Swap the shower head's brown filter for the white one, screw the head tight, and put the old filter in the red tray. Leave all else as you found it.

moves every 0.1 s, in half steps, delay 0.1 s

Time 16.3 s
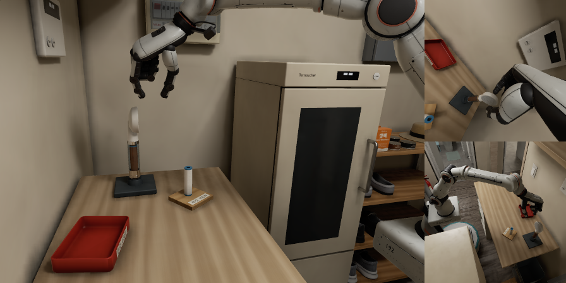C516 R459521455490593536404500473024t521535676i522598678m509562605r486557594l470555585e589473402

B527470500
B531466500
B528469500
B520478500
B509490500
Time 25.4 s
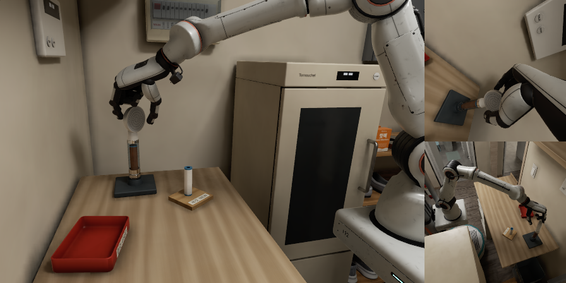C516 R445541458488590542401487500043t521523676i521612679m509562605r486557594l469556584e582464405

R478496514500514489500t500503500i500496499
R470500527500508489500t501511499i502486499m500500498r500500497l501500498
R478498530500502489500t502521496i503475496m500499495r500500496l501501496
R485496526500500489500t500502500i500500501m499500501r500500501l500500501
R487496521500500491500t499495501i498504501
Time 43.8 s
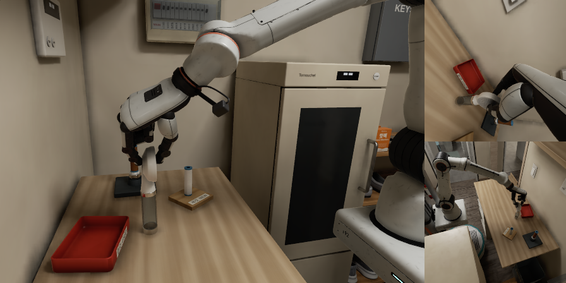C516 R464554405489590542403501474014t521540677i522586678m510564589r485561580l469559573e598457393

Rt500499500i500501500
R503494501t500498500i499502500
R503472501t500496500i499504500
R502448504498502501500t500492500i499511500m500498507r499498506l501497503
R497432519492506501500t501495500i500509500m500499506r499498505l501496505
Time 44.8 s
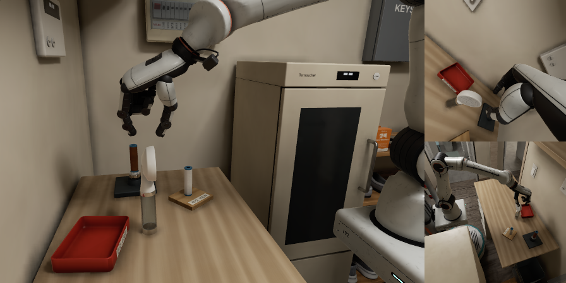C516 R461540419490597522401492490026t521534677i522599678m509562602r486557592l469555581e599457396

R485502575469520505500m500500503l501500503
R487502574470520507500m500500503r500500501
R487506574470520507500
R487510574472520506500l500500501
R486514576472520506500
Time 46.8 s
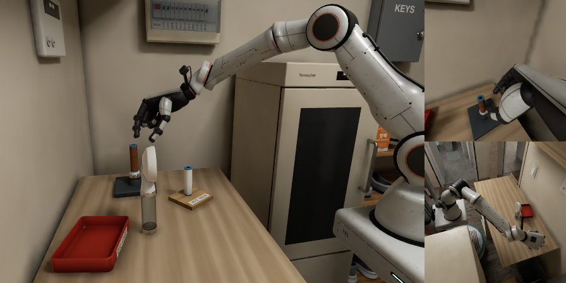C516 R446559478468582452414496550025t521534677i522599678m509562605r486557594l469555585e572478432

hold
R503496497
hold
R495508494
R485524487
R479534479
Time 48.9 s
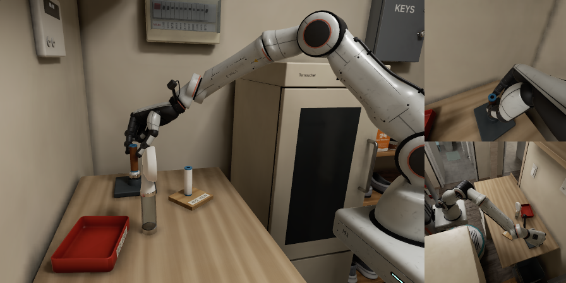C516 R438570468469582452413496549011t521539677i523581679m509562605r486557594l470555584e567482430

Rt501515497i502487496m500500495r500500496l501501496
Rm500500495r500500496l501501497
Rt501515496i502486495r500500496l501501497
R503494497i502485495m500500496r499501496l500501497
Rt501516496m500500496r499501496l500501497
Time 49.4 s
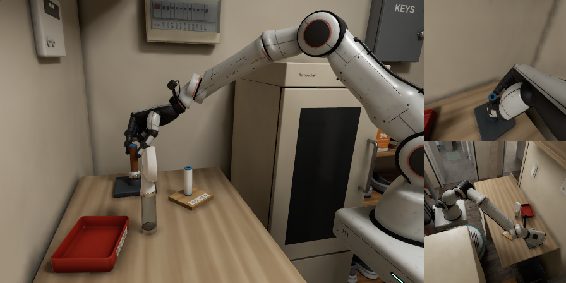C516 R439570468469582451413496549009t521542677i523581678m509562598r486557587l470557578e567482430

Ri502484494m500500496r500501496l500501497
Rt502516496m500500496r500501496l500501497
Ri503483494m500500496l500501497
R503490497t502520495i503481493m500501497r499502498
R504472498t503522494i504479492m500501497
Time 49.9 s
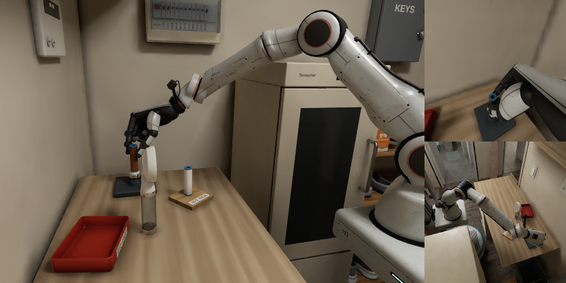C516 R439570468469582451413496549009t521542677i523580678m509562592r486559581l469559573e567482430

R506454495t503523493i504478491m500501498r499502499
R518440481
R535444460500502500500t504523493
R554472439
R564512423
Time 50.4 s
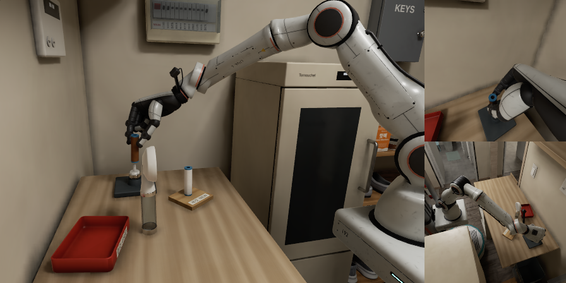C516 R442559464468582452414496550009t520542677i523580678m509564589r485561580l469559572e572475425

R566528418499500498500
R568524417
R569520419
R568520417499500498500
R569520419
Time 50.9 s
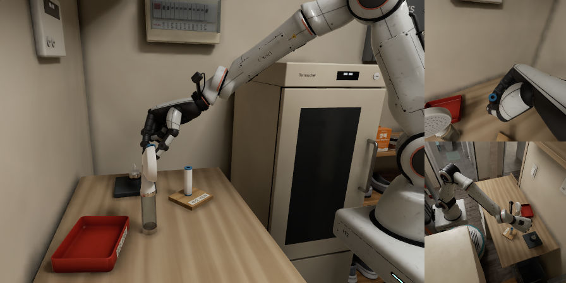C516 R461563440467582453415495552009t521542677i523580678m509564589r485561580l469559572e590461410

R568522417
R567522420
R565526420
R560542429499500498500
R550560440
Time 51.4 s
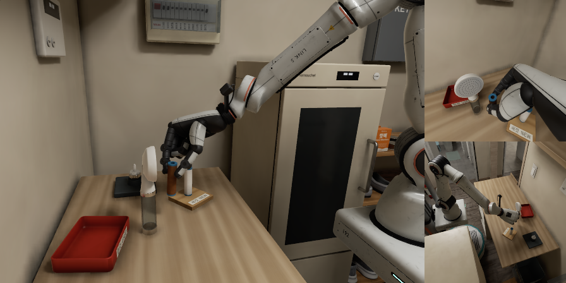C516 R479569419466582453415495553009t521542677i523580678m509564589r485561580l469559572e604456400

R532564459
R520560476
R511546491
R505526498499498498500
R502510499
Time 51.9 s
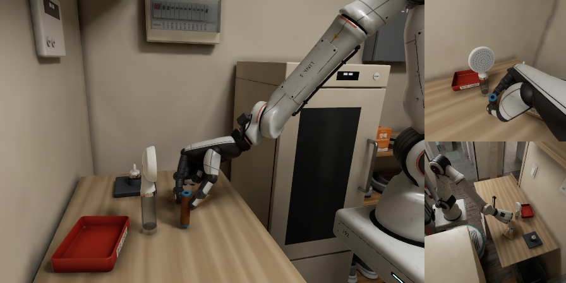C516 R485584411467582453415496553009t521542677i523580678m509564589r485561580l469559572e599457401

hold
hold
Rt504524493i504480492r500501499
hold
hold
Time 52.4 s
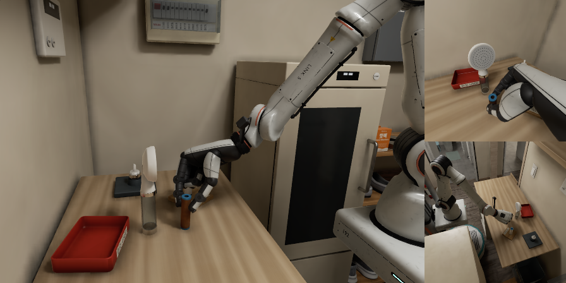C516 R485584411468582453415496552009t521542677i524580678m509564589r485561580l469559572e598457401

R500502500
hold
hold
hold
R502498499t502516496i501486495
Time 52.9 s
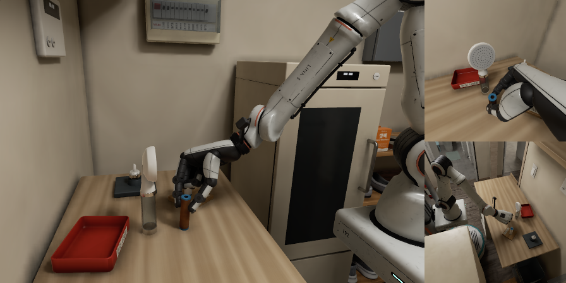C516 R485585411468582453415496552009t522542677i525580678m509564589r485561579l469559572e598458402

Rt501504499i500497499
Rt500499500i500501500
R500498500t500499500i500501500
Rt500498500i500501500
R503494501t500498500i500502500
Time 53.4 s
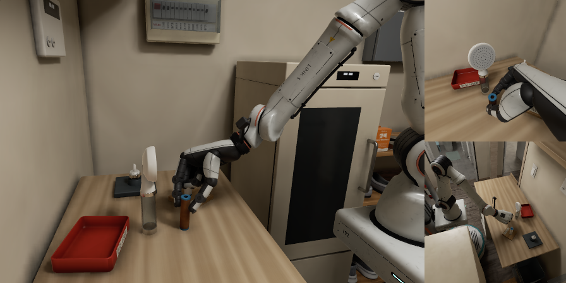C516 R485584411468582453415496552012t522540677i525583679m509564589r485561579l469559572e598458402

R509480511t500494500i499509500m500500503r500499502l500499502
R518462525t500490500i498515500m500496506r501495505l501496504
R523444542500504500500t500494500i498513500m500499509r500499507l501497507
R526438554500508500500t500499500i498507500m499500509r500499505l501499505
R525450570500514500500t500503500m499500509l501500503
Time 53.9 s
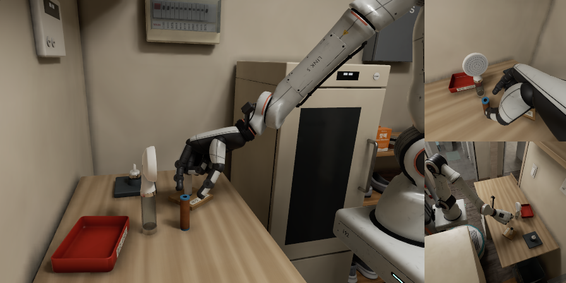C516 R489575418466582454416496554027t521531677i523598678m509562597r486558586l469556578e606456399

R520466583500520500500m500500507r500500503l500501504
R515478592500524500500m500500503r500500503l500501504
R515488592500526500500m500501502r500500503l500500502
R515500592502526499500r500500503l501500502
R514510584502526499500r500500503l501499502
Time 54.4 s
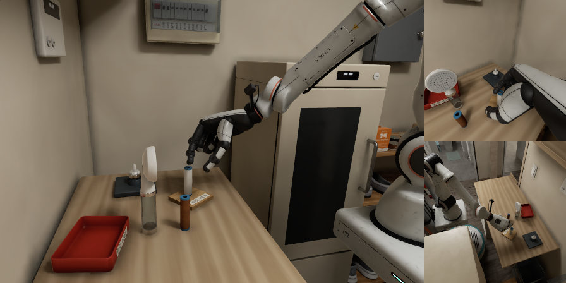C516 R494568442457581461429496570025t522534677i522599679m509562605r486558590l469556582e612455398

R511512568500522500500
R510510551502516499500r500499502
R505504526
R501500506
hold
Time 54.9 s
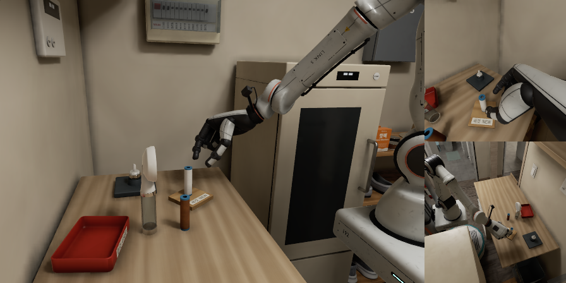C516 R496570456453582467439496579025t522534677i522599679m509562605r486557594l470556584e609456401

hold
R491518500
R483540501
R478552499
R476554495
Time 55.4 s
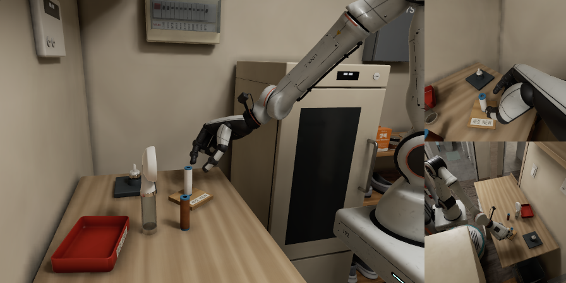C516 R493576456453582468439496579025t522534677i522599679m509562605r486557594l470556584e605456404

R475550489
R476546485
R477542482
R480538485500502500500t499504500i499496500
R486522489t499506500i499494500
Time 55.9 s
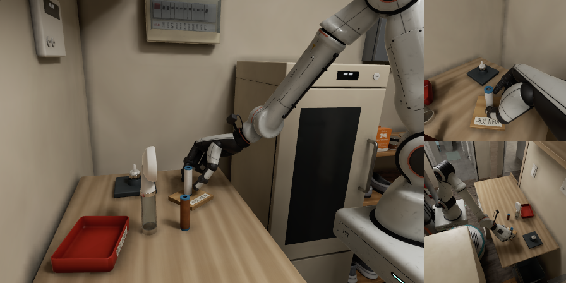C516 R486591452453582468439496579024t521535677i522598679m509562605r486557594l470556584e591461412

R495508494t500506500i500493500
Rt500506500i500493500
R501500497t500505500i500493500
Rt500505500i500492500
Rt500499500i501492500
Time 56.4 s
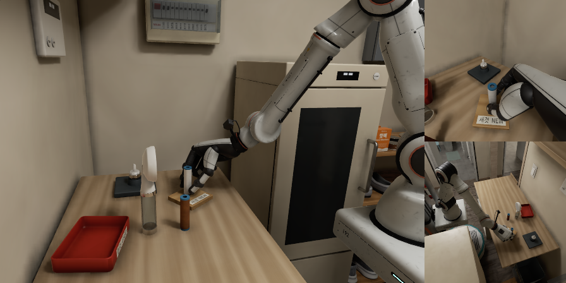C516 R485592451453582468440496580010t521544677i522587679m509562605r486557594l470556584e590462412

Ri501492499
Rt501510498i502491497m500500499r500500499l500500499
Rt502521494i502486494m500499495r500500496l501500496
Rt503528491i503481492
Rt503525492i503479492m500500495r500500496l501501496
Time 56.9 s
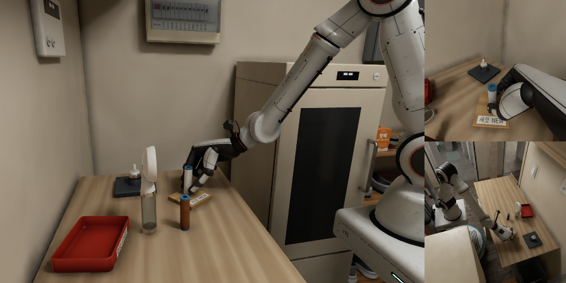C516 R485592451453582468440496580006t521545677i522583678m509562602r486557591l470556582e590462412

Rt503523493i504478492m500500495r500500496l501501496
R502494499r500500496
R503474501m500500496r500501496l500501497
R501454502m500500496r500501496l500501497
R496442502500498500500
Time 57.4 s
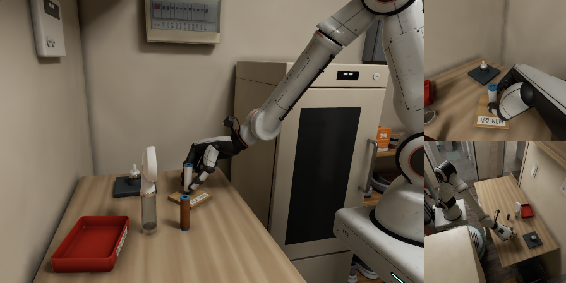C516 R485588452452582468440496580006t520546676i523583678m509562596r486557585l470557576e592461411

R488442503500496500500t504523493m500500496r499501496l500501497
R468446512500492500500
R449454518500488500500m500501497r499502498l500501498
R438460523500484500500
R430460525500482500500m500502498r500502499l500501499
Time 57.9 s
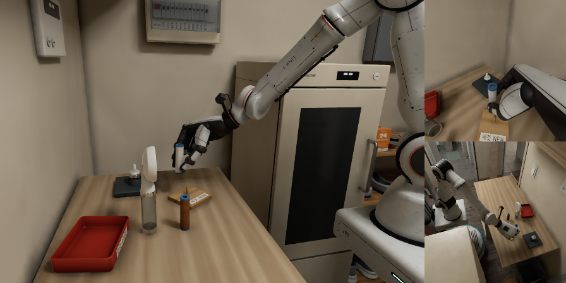C516 R474574455456582464433496574006t521546676i523583678m509563590r486559580l469559573e594460410

R422460531500480500500
R412472533501476502500
R406486536499474503500
R404500536499474503500
R410510534501478502500
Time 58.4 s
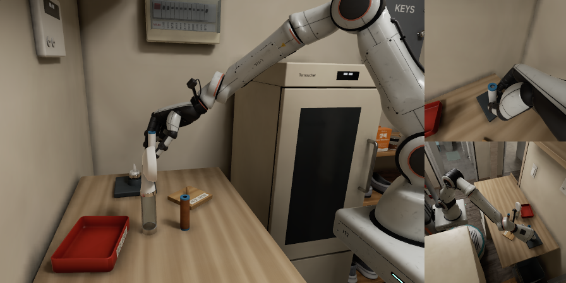C516 R453568463465582455419497558007t521546676i523583678m509565589r486560580l469560572e580468420

R430518525501486502500
R454518514500492504500
R478510505t505523493r499501499
hold
hold
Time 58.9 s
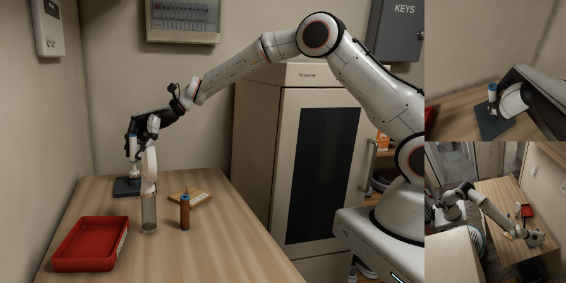C516 R439572468470582451413497549007t521546676i523583678m509565589r486561579l469560572e566482431

hold
hold
R504500498
R504500500
R504504500
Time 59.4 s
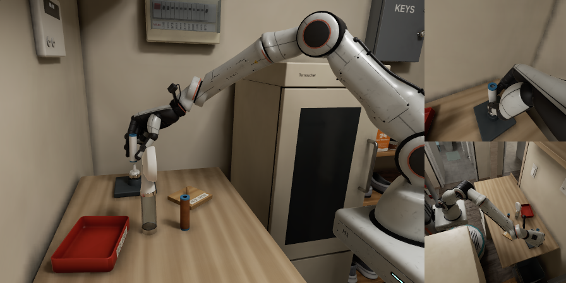C516 R439572468469582452413496549007t522546676i523583678m509565589r485561579l469560572e566482431

R502506499
R501508497
R501506497
R504504498
R504502498
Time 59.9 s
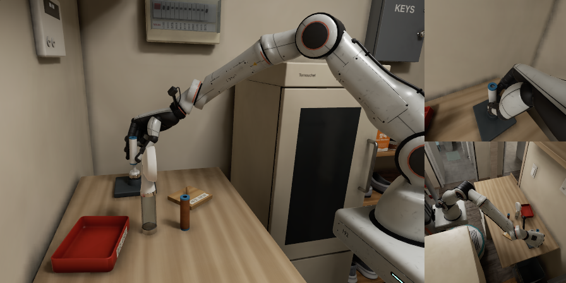C516 R439575468469582452413496549007t522546676i523583678m509565589r485561579l469560572e566483431

R504502498
R504502498
R502502499
R502502499
R501504497
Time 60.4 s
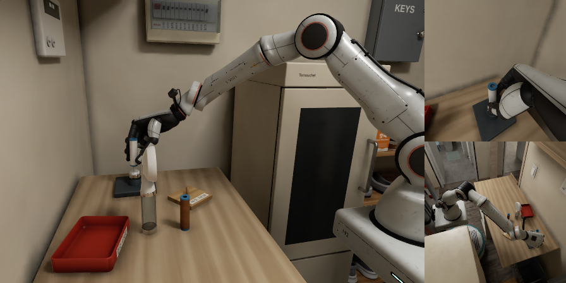C516 R439576468469582452413496550007t522546676i523583678m509565589r485561579l469560572e566483431

R503506497
R503510497
R502512499
R502514499
R501514497
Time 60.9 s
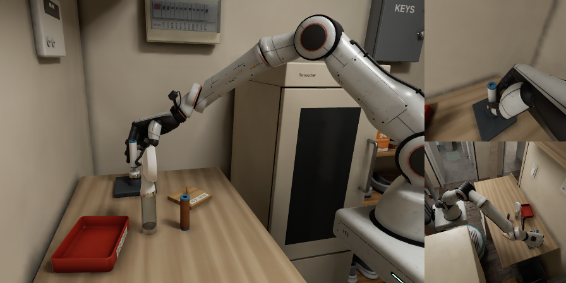C516 R439578468469582452413496550007t523546676i523583678m509565589r485561579l469560572e565484432

R501514497
R501512497
R501512497
R501512497
R501512497
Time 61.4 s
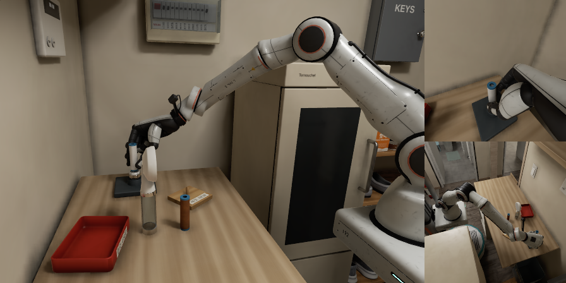C516 R439580468469582452413496550007t523546676i523583678m509565589r485561579l469560572e564485432

R502512499
R502510499
R501514497
R501516497
R502498499
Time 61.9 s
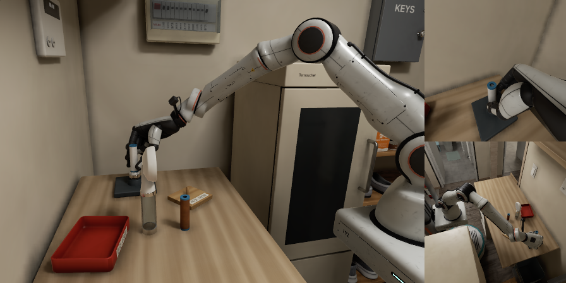C516 R439581468468582452413496550007t524546677i523583678m509565589r485561579l469560572e564485433

R501498497
hold
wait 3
R501500497503500501500
R503500497504500500500t502517495i502484495
Rt501506499i501494499
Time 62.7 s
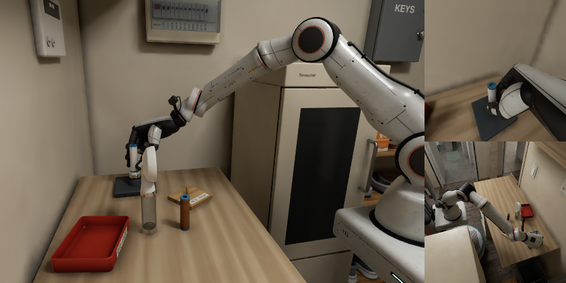C516 R439581468469582452413496550007t523546677i523583678m509565589r485561579l469560572e564485432

R501500497t500499500i500501500
Rt500499500
Rt500498499i500501499
Rt500498500i500502500
R504494498t500495500i499507500m500499502r500499502l500499502
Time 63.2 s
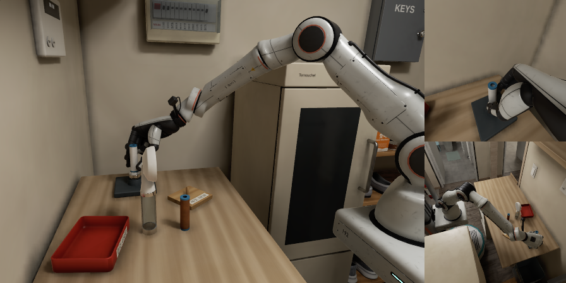C516 R439581468469583453413495549011t523542676i523586678m509565589r485561579l469560572e564485432

R511476510t499490500i498513500m500501505l501496504
R518454520t499492500m500499507r500497508l501498506
R523430516506494499500t499496500m500498511r500498506l501498508
R522416501514488496500
R519416478524484494500m499501505r501498505l501499505
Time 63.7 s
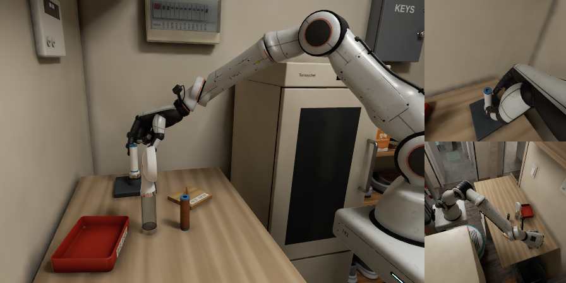C516 R443571471470584455412494547026t522534677i521599678m509562600r486558587l469556580e568481431

R513422461528482494500m499500503
R510428454531480495500m500500503r500500503l501500502
R512432453531480495500r500500502l501500501
R514434448530480493500m500500502r500501502
R515440445530480493500r500501502
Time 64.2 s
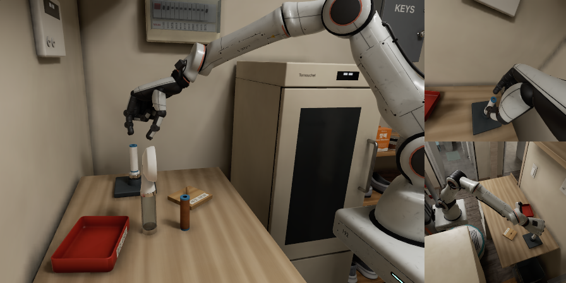C516 R447550461482596478404488527026t522534677i521599678m509562605r486556592l470556584e577469418

R515448441530480493500
R519456435530480493500
R521464429530480493500
R523472424528480494500
R525484414528480494500
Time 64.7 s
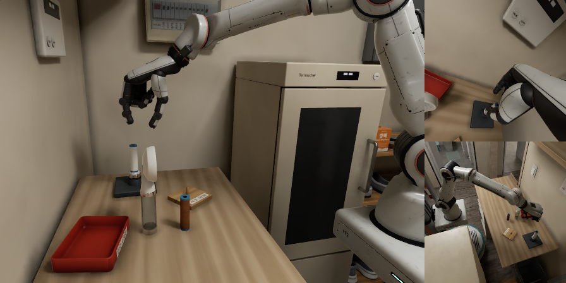C516 R452540446488599501401488508026t522534677i521599678m509562605r486557594l470556584e585463409

R528492411530480493500
R528498406530480493500
R529500404528480494500
R529502408528480494500
R529502413526482495500
